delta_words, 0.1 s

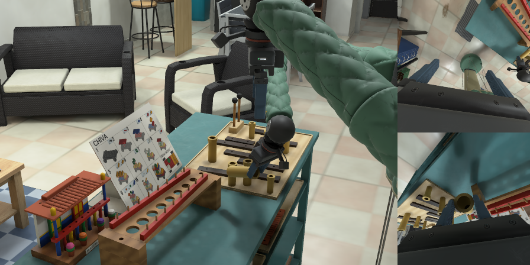R 191 813 1499, -29 90 34, -76 0 -65, 44. L 123 367 978, 0 100 0, 7 0 100, 110. Base. Camera 1003, 0 41 91, 100 0 0

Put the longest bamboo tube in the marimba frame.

R left 17 up 32 near 10 tipnear 5 cw 4 tipright 3 close 10 L down 1 B500500500
